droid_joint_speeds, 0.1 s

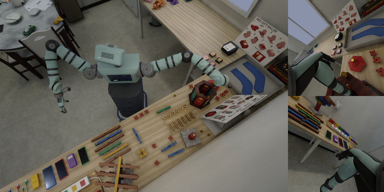R joints 48 147 -73 136 -63 12 172, 315 -459 955, 0 0 -100, 100 0 0, 81, tips 13 -10 103, 18 89 104, 3 90 105. L joints 78 123 -91 67 128 -126 163, 158 776 1027, -3 4 -100, 94 -33 -4, 60, tips 12 9 103, 13 -89 104, 5 -37 65. Torso joints 194. Base. Camera 777 235 2052, -44 -4 -90, 0 100 -4

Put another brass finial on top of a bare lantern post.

[0.00, 0.00, 0.00, 0.00, 0.00, 0.00, 0.00, 0.00, 0.000, 0.000, 0.000, 0.000, 0.000, 0.000, 0.000, 0.000, 0.000, 0.00, 0.00, 0.00, 0.00, 0.00, 0.00, 0.00, 0.25, 0.000, 0.000, 0.000, 0.000, 0.000, 0.000, 0.000, 0.000, 0.000, 0.000, 0.000, 0.000, 0.00]
